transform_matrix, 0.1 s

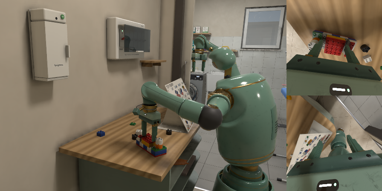R 431 -273 1143, 0 0 -100, -49 -87 0, 77. L 360 515 890, 0 -1 -100, 92 -39 0, 70. Base. Camera -151 1340 1276, 54 -82 -20, -83 -56 2
right matrix: 0.870 -0.493 -0.005 0.431 -0.493 -0.870 -0.002 -0.273 -0.003 0.004 -1.000 1.143; gripper: 0.077
left matrix: 0.394 0.919 -0.004 0.360 0.919 -0.394 -0.008 0.515 -0.009 0.000 -1.000 0.890; gripper: 0.070
base: 0.000 0.000 0.000

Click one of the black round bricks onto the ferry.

right matrix: 0.870 -0.493 -0.005 0.431 -0.493 -0.870 -0.001 -0.273 -0.004 0.004 -1.000 1.143
left matrix: 0.393 0.919 -0.025 0.367 0.917 -0.394 -0.061 0.503 -0.066 0.001 -0.998 0.917
